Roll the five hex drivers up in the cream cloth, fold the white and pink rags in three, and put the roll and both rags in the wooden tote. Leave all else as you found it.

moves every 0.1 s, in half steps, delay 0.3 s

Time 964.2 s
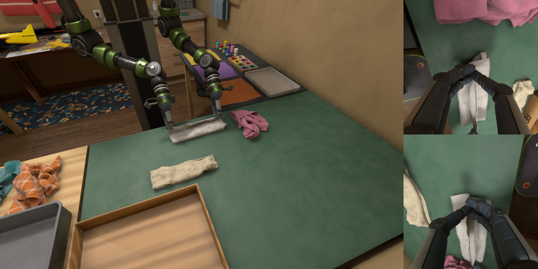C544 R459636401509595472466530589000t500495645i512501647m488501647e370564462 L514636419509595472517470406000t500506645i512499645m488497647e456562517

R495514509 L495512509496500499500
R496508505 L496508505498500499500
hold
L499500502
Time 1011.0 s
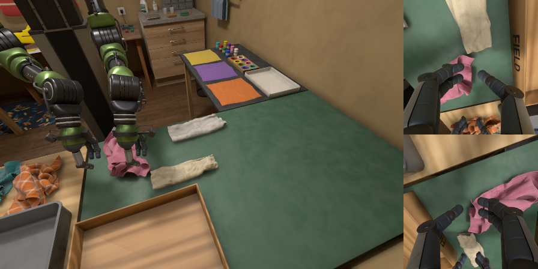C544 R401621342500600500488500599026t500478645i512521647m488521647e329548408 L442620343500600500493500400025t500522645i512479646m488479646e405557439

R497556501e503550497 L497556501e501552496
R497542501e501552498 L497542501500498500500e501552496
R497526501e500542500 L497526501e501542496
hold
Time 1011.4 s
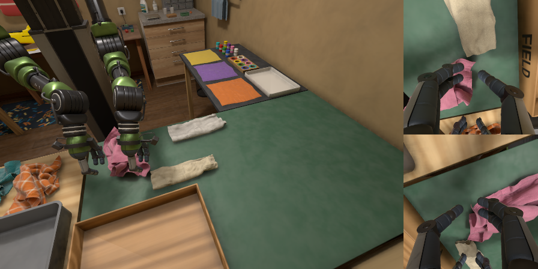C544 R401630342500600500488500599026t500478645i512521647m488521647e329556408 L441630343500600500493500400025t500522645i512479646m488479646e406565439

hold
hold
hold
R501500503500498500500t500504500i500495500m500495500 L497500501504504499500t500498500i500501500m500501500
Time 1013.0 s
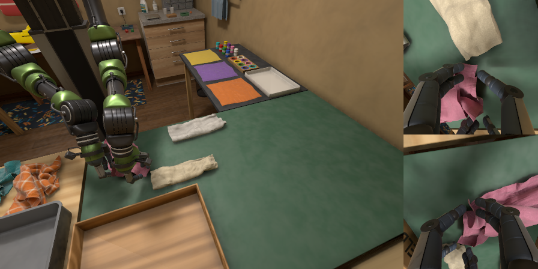C544 R409636343498600508471492595016t500483645i512516647m488516647e335558404 L440637342511595529470531410024t500521645i512480647m488481646e409563422

hold
hold
R497498501
hold
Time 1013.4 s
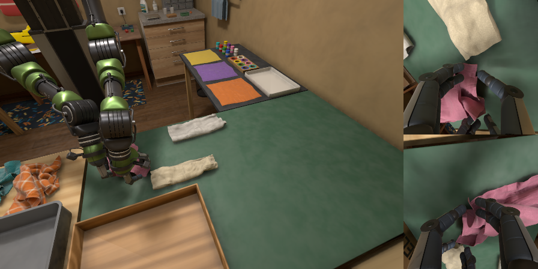C544 R410637343497600508469492595016t500483645i512516647m488516647e336557403 L440637342512594532467534412024t500521645i512480647m488481646e409560419

R497500501 L499500502
R497502501 L499502504
R497506501 L498508506
R497512501 L500512506
R497516501 L500516506
R497518501 L500516506
R497516501 L499518508
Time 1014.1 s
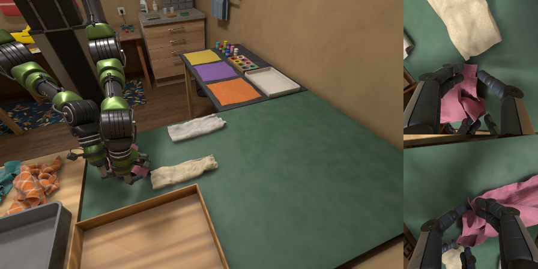C544 R410637343497600508469492595016t500483645i512516647m488516647e337557403 L440638342512594532467534412024t500521645i512480647m488481646e409560419

R497516501 L499518508
R497516503 L499516508
R497512503 L500512506
R497508501 L498508506
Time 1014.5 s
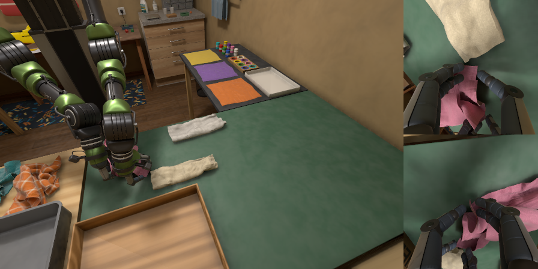C544 R410640343497600508469492595016t500483645i512516647m488516647e338555402 L440641343512594532467534412024t500521645i512480647m488481646e409560419

L499504504
R497500501
Lt500501501
hold
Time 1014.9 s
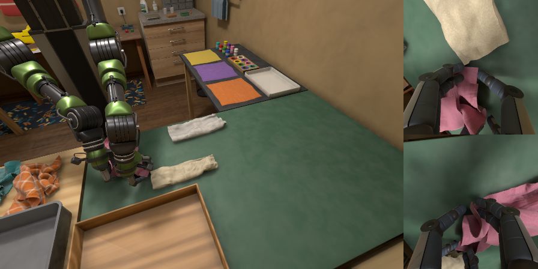C544 R410643343497600508469491595016t500483645i512516647m488516647e339554401 L440643344512594532467534412023t500521645i512480647m488481646e410560419

hold
Rt500503500i500496500m500496500 Lt500498501i500505500m500503500
Rt500504500i500495500m500495500 Lt500496501m500504501
Rt500504500i500495500m500495500 Lt500496500i500506500m500504500
Rt500504500i500495500m500495500 Lt500495500i500506500m500505500
Rt500504500i500495500m500495500 Lt500495500i500506500m500506500
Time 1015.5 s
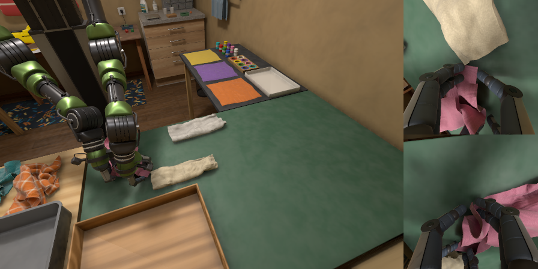C544 R410643343497600508469492595013t500484645i512515647m488515647e339554401 L440643343512594531467534412020t500519645i512482647m488482646e410560419

Rt500504500i500495500m500495500 Lt500495500i500506500
Rt500504500i500495500m500494500 Lt500495500i500506500m500505500
Rt500504501i500495500m500494500 Lt500495500i500506500m500506500
Rt500504501i500495500m500494500 Lt500495500i500506500m500506500
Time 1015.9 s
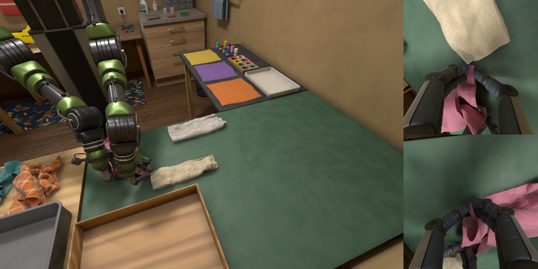C544 R410643343497600508469492595002t500489645i512509647m488509647e339554401 L440644344512594532467534412008t500513645i512489647m488487647e410560419

Rt500505500i500495500m500494499 Lt500495500i500506500m500506500
Rt500507499 Lt500495500i500506499m500506499
Rt500507497i500495498m500493497 Lt500495500m500506499
Rt500510495i500492496m500490495 Lt500497499m500503499
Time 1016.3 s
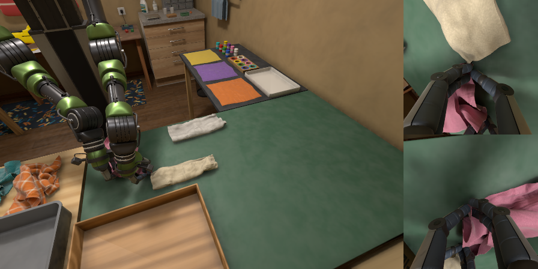C544 R410643343497600508469492595000t500492647i512504647m488505648e339554401 L440644344512594532467534412000t500507645i512495647m488494647e410560419

Rt500512494i500491496m500488495 Lt500493497i500507497m500506498
Lt500490495i500509496m500508496
hold
Lm500507497
Lt500492496
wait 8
R496496501
hold
hold
hold
Rt500514493i500491495m500487494 Lt500489495i500510495m500509496
Rt500522488i500484492m500480490 Lt500482490i500516492m500515493
Rt500529481i500478487m500474485 Lt500474483i500522487m500521488
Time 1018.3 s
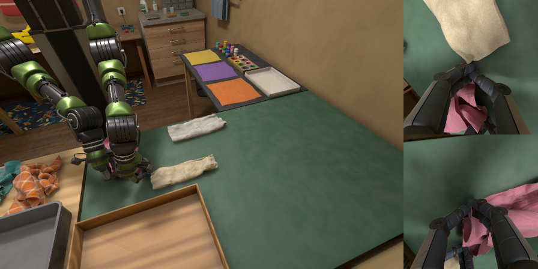C544 R410643343497600508469492595000t500493646i512502647m488505648e339554401 L440644344512594532467534412000t500504645i512498647m488498647e410560419

Rt500529482 Li500522487
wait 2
Lt500482488i500516490m500515491
Lt500497496i500501497m500501497
Lt500516501i500483500m500487500
Lt500522502i500478501m500480501
Lm500481502
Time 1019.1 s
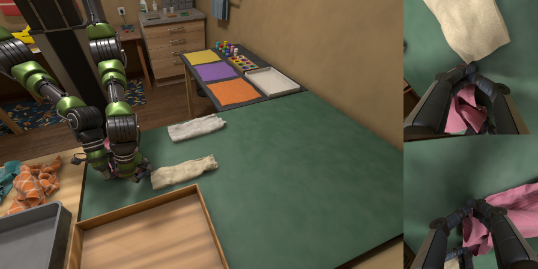C544 R410643343497600508469492595000t500494645i512500646m488505648e339554401 L440644344512594532467534412000t500501643i512501646m488500646e410560419

hold
Lt500506501
Lt500505501
Lt500506502
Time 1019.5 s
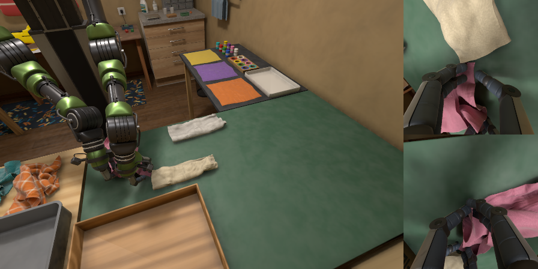C544 R410643343497600508469492595000t500494645i512500646m488505648e339554401 L440644344512594532467534412017t500518644i512483646m488484646e410560419

hold
Lt500507502
Lt500507502
Lt500508502
hold
Lt500508502
Lt500509502
hold
Lt500510502
Lt500505502i500501500m500501500
L497502503497500501500t500504502
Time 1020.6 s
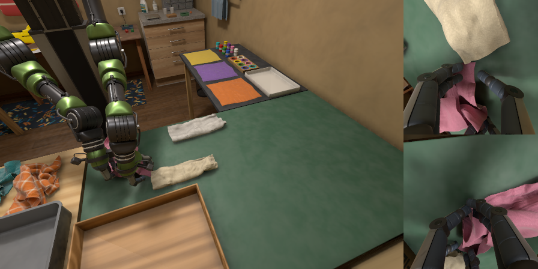C544 R410643343497600508469492595000t500494645i512500646m488505648e339554401 L441643344512594532467534412026t500522645i512478647m488478647e410560419

L496502505495498502500
L495502507490498505500i500501500
L495502509485496505500
L494500511483494507500
L496500511483494507500t500504501
L496500511485496505500
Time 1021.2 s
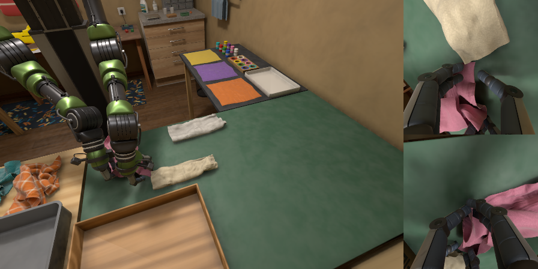C544 R410643343497600508469492595000t500494645i512500646m488505648e339554401 L440643344511595529467531411025t500521646i512479647m488479647e410562421

L497502509485496505500
L497504508
L497506508492498504500t500501500
L498508506493500502500t500500499
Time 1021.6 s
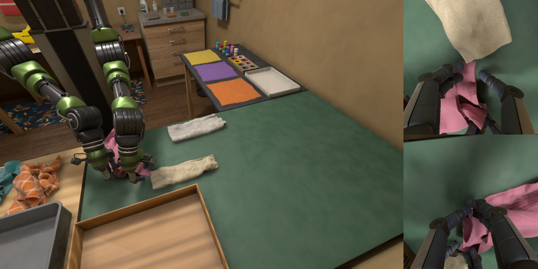C544 R410643343497600508469492595000t500494645i512500646m488505648e339554401 L440643345507598520469521407027t500524646i512479647m488479647e409566428

L498510506495500502500
L498510506496500501500t500499500
L497510508497500501500
Lt500499501
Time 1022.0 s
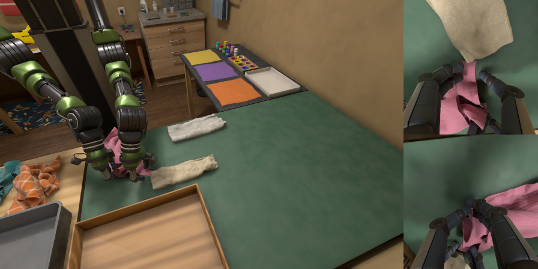C544 R410643343497600508469492595000t500494645i512500646m488505648e339554401 L440644345504599514470515406027t500524646i512479647m488479647e408568431

hold
hold
L499510508502500501500t500499500
L499510508500500500500
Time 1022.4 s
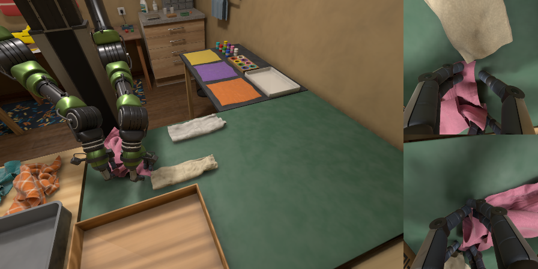C544 R409643343497600508469492595000t500494645i512500646m488505648e339554401 L440644345504599511470512405026t500523645i512479647m488479647e408569433

L499510508497500501500t500498500
L499508508496500501500
L499508508497500501500
L499508508497500501500
